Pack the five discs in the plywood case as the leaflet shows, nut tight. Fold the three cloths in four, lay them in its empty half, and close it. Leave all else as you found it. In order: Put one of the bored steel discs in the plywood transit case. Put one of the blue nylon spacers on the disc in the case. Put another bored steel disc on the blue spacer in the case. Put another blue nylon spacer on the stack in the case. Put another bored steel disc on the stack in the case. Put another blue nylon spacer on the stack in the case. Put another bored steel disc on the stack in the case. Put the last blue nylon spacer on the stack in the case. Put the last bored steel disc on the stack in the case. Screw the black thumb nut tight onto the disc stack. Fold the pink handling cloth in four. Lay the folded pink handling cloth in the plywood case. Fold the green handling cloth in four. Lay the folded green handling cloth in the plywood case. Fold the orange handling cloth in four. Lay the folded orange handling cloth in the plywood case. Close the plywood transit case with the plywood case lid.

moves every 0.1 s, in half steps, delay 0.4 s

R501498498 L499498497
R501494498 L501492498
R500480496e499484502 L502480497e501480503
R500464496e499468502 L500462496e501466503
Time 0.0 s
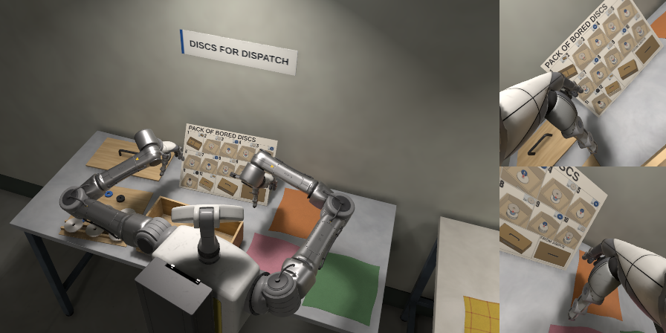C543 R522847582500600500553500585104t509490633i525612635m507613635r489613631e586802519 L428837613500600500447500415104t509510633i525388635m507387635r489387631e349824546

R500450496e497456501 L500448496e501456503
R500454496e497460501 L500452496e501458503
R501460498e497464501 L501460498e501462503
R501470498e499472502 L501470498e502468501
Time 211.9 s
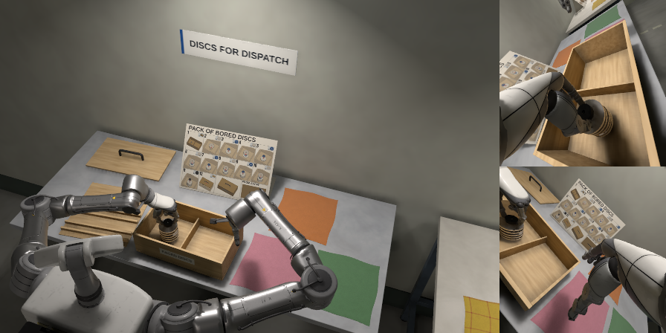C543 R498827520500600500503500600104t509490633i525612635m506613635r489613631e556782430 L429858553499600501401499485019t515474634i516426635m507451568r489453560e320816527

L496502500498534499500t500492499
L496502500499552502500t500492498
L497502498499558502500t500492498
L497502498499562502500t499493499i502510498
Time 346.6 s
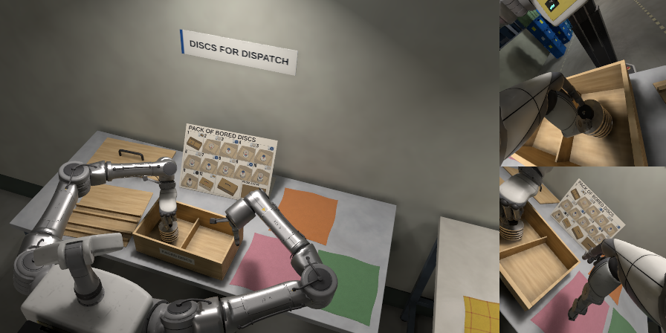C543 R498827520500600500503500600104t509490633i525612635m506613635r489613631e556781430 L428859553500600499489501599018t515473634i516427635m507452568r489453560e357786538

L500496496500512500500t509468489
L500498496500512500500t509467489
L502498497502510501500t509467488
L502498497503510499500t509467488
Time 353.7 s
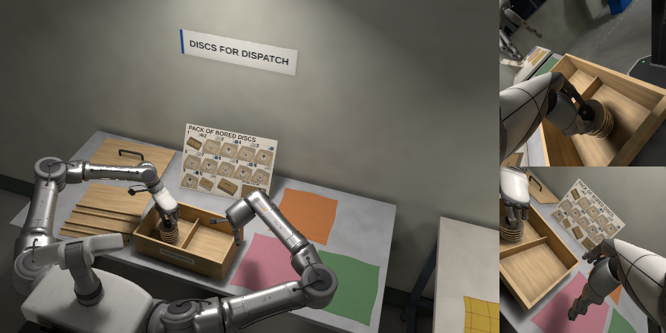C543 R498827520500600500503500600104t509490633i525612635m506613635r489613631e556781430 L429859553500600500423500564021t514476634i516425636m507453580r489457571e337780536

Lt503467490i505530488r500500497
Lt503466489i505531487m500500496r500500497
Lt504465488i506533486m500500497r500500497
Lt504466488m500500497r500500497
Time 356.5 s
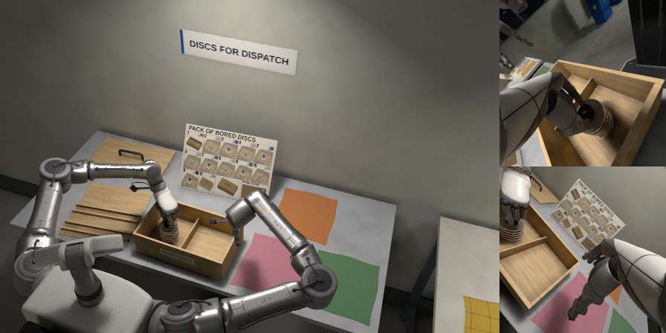C543 R498827520500600500503500600104t509490633i525612635m506613635r489613631e556782430 L429859553500600500434500575018t515474634i516427635m507452568r488453560e341782537

L499498497500508500500t503468489
L498498496502510501500t502468489
L498498496502510501500t503467489
L498498499500510500500t503467489
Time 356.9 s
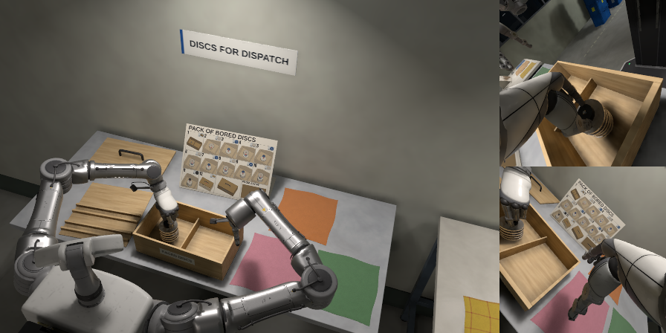C543 R498827520500600500503500600104t509490633i525612635m506613635r489613631e556782430 L429859553500600500436501576018t515474634i516427635m507452568r488453560e342782537

L498498499500510500500t503467489
L499498497500512500500t503468489
L498498496500512500500t502468489
L498498496500512500500t502467489
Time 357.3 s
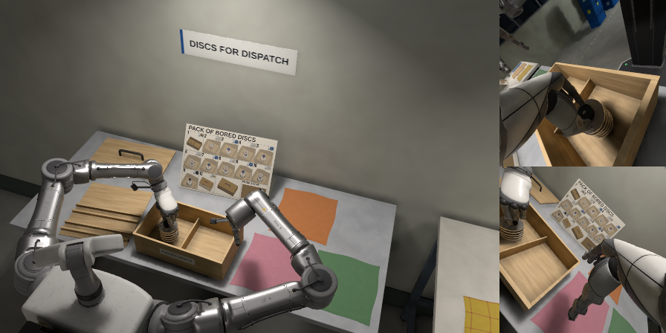C543 R498827520500600500503500600104t509490633i525612635m506613635r489613631e556782430 L429859553500600500439500579018t515474634i516427635m507452568r488453560e343782537

L499498497500510500500t502467489
Lt502467489
L498498499500506500500t502467488
L498498499502506501500t502467488
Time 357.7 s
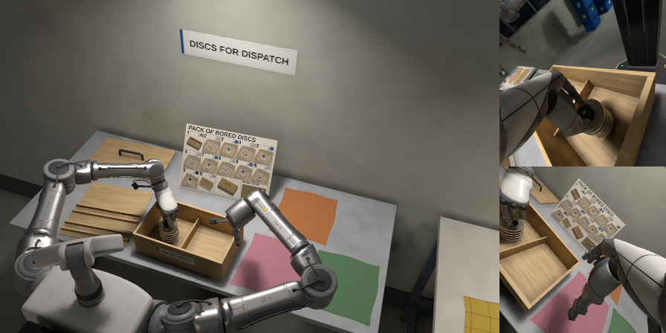C543 R498827520500600500503500600104t509490633i525612635m506613635r489613631e556782430 L429859553500600500444500583018t515474634i516427635m507452568r488453560e344783538

L499498497502508501500t502467488
Lt502468489
L499498497500506500500t502468489
L499498497500506500500t502468489
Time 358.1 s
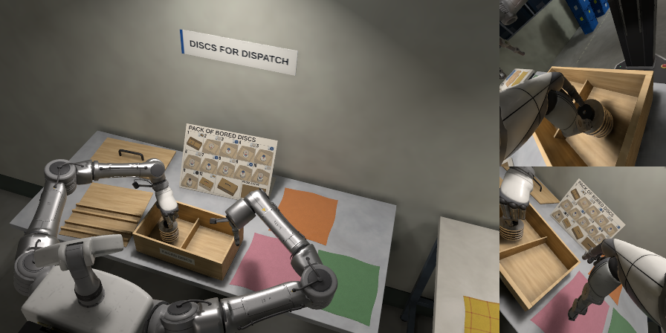C543 R498827520500600500503500600104t509490633i525612635m506613635r489613631e556782430 L429859553500600500446500584018t515474634i516427635m507452568r488453560e345783538

L499498497500508500500t502467489
Lt502467489
L499498497500508500500t502467489
Lt501468489
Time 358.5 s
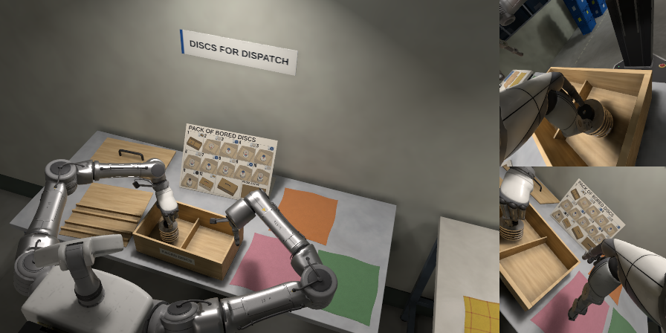C543 R498827520500600500503500600104t509490633i525612635m506613635r489613631e556782430 L429859553500600500447500585018t515474634i516427635m507452568r488453560e345784538

L499498497500508500500t501467489
L499498497500510500500t501467489
L499498497500512500500t501467489
L499498497502512501500t501467489
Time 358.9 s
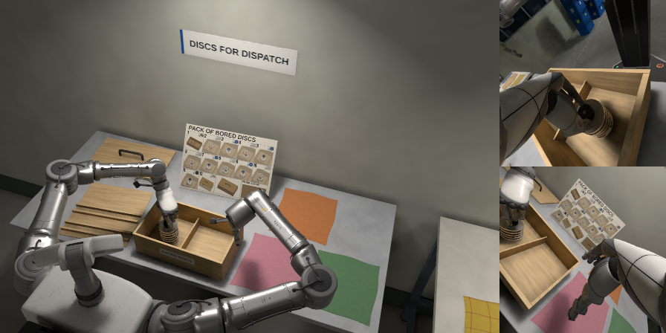C543 R498827520500600500503500600104t509490633i525612635m506613635r489613631e556782430 L429859553500600500449500586018t515474634i516427635m507452568r488453560e346784538

L499498497502512501500t501467488
L499498497500512500500t501467488
L497498498500512500500t501467488
L495498497500510500500t501467489i506534486
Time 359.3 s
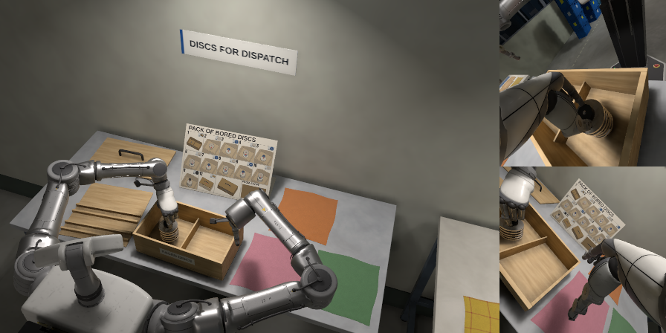C543 R498827520500600500503500600104t509490633i525612635m506613635r489613631e556782430 L429859553500600500453500588018t515474634i516427635m507452568r488453560e347784538

Lt501468489e512498502
L493498496500504500500t501468489
L493500496500504500500t501468489
L493498496500506500500t501468489i506534486
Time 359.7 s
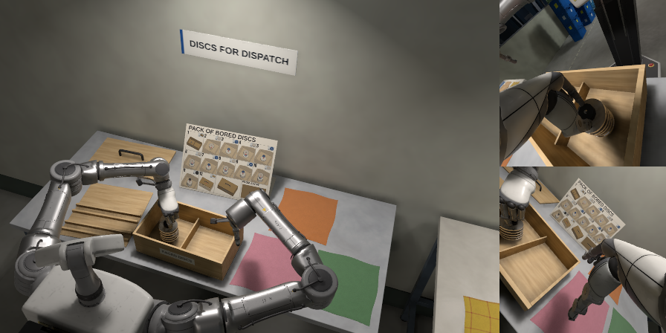C543 R498827520500600500503500600104t509490633i525612635m506613635r489613631e556782430 L430859554500600500459500591018t515474634i516427635m507452568r488453560e349785538

Lt501468489
L493498496502508501500t501468489
L493498496502510501500t500468489
L493498496499510502500t500468489
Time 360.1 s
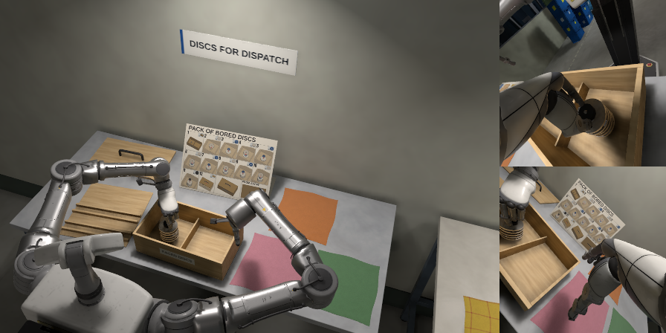C543 R498827520500600500503500600104t509490633i525612635m506613635r489613631e556781430 L429859554501600500461500592018t515474634i516428635m507452568r488453560e350784538

L493498496499508502500t500468489
L493498496500506500500t500468489
L491498495500506500500t500468489
Lt500468489
